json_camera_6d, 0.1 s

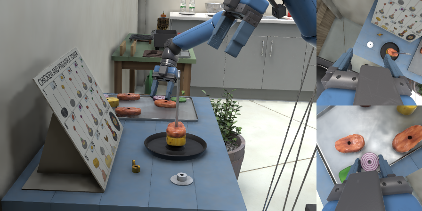R 8 -39 1656, -24 93 -28, -93 -14 35, 54. L 145 -132 903, -48 86 15, -24 -30 92, 94. Base. Camera 474, 3 -95 -30
{"right": {"position": [0.008, -0.039, 1.656], "rotation": [-0.289, -0.344, -0.893, -0.926, -0.136, 0.352], "gripper": 0.054}, "left": {"position": [0.145, -0.132, 0.903], "rotation": [-0.842, -0.411, -0.349, -0.238, -0.296, 0.925], "gripper": 0.094}, "base": [0.000, 0.000, 0.000]}

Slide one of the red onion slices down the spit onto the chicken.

{"right": {"position": [0.007, -0.040, 1.657], "rotation": [-0.289, -0.345, -0.893, -0.926, -0.137, 0.353], "gripper": 0.052}, "left": {"position": [0.145, -0.132, 0.903], "rotation": [-0.842, -0.411, -0.349, -0.238, -0.296, 0.925], "gripper": 0.094}, "base": [0.000, 0.000, 0.000]}
